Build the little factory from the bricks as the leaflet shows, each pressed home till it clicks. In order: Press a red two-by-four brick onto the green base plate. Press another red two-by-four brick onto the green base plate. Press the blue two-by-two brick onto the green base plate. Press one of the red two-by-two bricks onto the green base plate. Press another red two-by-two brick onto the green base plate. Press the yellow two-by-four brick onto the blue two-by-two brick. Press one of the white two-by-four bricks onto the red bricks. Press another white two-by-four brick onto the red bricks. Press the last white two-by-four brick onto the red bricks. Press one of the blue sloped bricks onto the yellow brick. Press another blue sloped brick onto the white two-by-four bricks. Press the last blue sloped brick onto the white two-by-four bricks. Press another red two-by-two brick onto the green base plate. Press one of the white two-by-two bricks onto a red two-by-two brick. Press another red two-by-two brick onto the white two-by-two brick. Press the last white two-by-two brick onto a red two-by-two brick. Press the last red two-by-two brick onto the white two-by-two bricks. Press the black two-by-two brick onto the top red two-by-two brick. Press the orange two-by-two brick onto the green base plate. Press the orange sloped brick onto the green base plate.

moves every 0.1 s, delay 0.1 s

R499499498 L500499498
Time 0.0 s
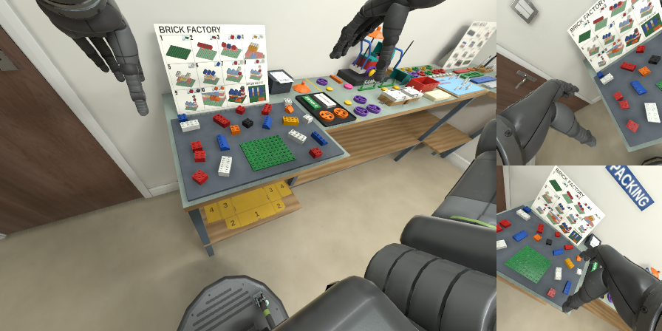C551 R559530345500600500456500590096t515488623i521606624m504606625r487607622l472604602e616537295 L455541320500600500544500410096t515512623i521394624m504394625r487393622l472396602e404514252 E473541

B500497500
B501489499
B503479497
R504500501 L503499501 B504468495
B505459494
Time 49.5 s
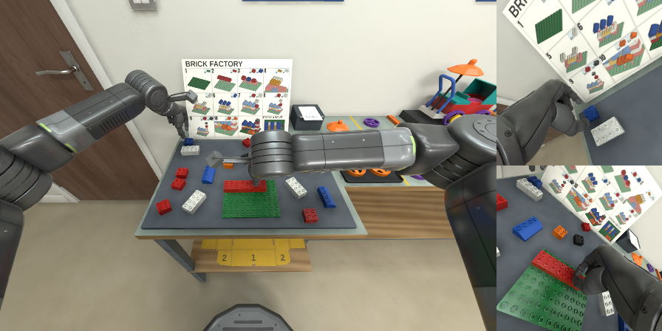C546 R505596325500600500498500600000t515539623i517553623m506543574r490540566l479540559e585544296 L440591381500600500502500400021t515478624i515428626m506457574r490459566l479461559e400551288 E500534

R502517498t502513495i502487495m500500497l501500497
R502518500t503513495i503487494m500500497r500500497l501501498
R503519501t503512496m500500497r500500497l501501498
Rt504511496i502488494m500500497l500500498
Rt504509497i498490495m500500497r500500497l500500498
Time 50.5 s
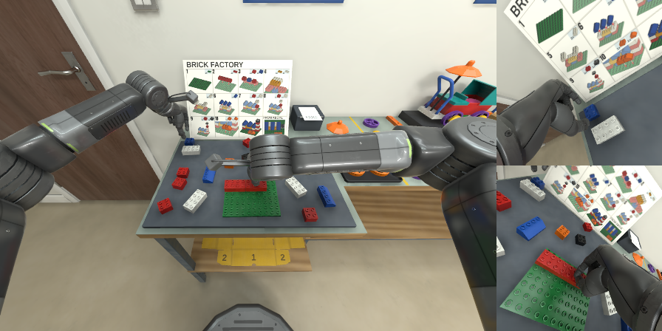C546 R504597326500600501498499600000t511543620i517549622m506544565r490541558l479541552e585545297 L440591381500600500502500400021t515478624i515428626m506457574r490459566l479461559e400552290 E500534

R505499501t504491504i498510503m500500504r500500505l500499503 L501522502
R504500501500500500500t503490503i498509502r500500504l501498504 L501519500
R503500499t503490504m500500502 L501512498
Rt502491503i498510503m500500502r500500502l500499503 L501507498t500498500i500503500
R501500498t500497501i498509502m500500502r500500502 L500503499t500495500i500506500
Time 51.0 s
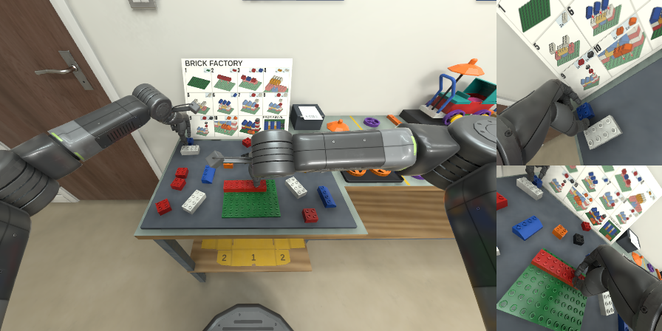C546 R505596325500600500498500600000t515535624i517554624m506544570r490540563l479539557e585544295 L440600381500600500502500400021t515478624i515428626m506457574r490459566l479461559e399556288 E500534

R501498499t500501499i499509502m500500502 L500502499
R501494500t499502499i498509502m500500502r500500502l500501501 L501501499t500496500i500506500
R500489502500499500500i499507502m500500502 Li500504499
R499482510500496500500i500500501e502490498 L501499499t500492498i501509497m500500498r500500498l500500498
R498479523500491500500t500501500i501496499m500500501e503490497 L500497499t501486497i502514496m500500497r500500497l501500497
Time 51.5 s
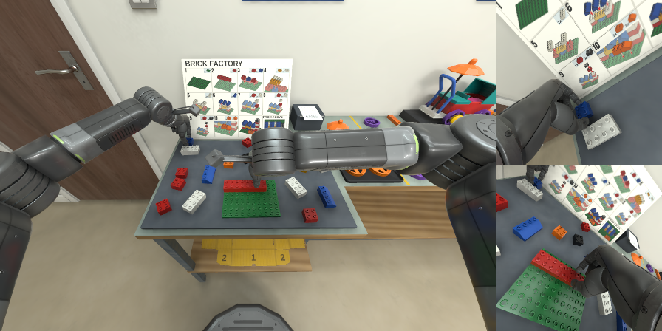C546 R505594325500600500498500600007t515533624i515564626m507544573r490540566l479539559e585543295 L439601381500600500502500400016t515475625i515432626m506457574r490459566l479461559e399556288 E500534

R496482544500483500500e503497498 L501492499t501486496i502514496m500500497
R494488563500476501500t500498500i500500499e497506502 L502487498500501500500t501485496i502514496m500500497r500500497l501499497
R493494574500472501500t500492500i499508500e490512506 L509481491500506500500m500500497r500500497
R493498576501472501500t500487500i499513500e479514510 L516477482500512501500m500500497l500500498
R494500568501474501500 L526478470500520500500m500500497r500500497l500500498
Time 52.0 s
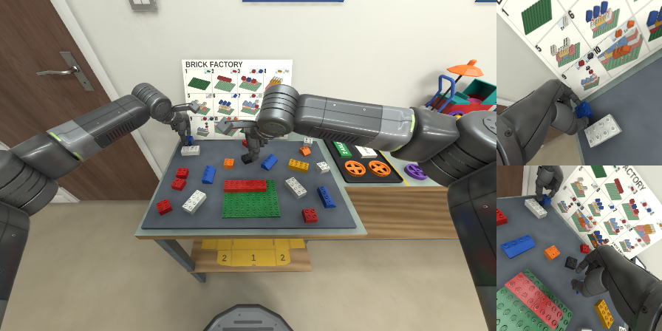C546 R503587348500600499468501595008t515531624i515563625m507544574r490540566l479539560e584543295 L440597380500600500500500400014t515474624i515433625m506457570r490459562l479460555e399555288 E500534

R494501559502477501500 L532483462500525500500e487494491
R495503551501480501500 L538488456499530500500m500500497r500499497l500499498e488497491
R496506540501485500500 L545490450500535500500e491499493
R498508528501489500500 L551493444500539500500m500500497r500499498l500499498
R499508514 L554497440499541500500
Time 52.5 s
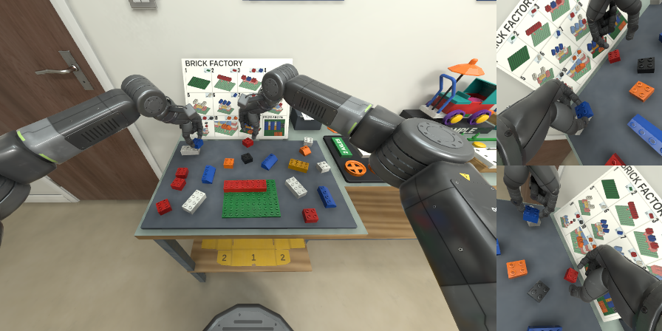C546 R500588376500600499437501577024t515520624i515574625m507544574r490540566l479539560e568548300 L456589362500600500459500409014t515474624i515433625m506457565r490459558l479459553e393552283 E500534

R500506504 L554499440499542500500
L555500440499542500500m500499499r499499499l500499499
L554500440499542500500e516506512
L554500441499541500500e521505515
L549500446499538499500e525506517
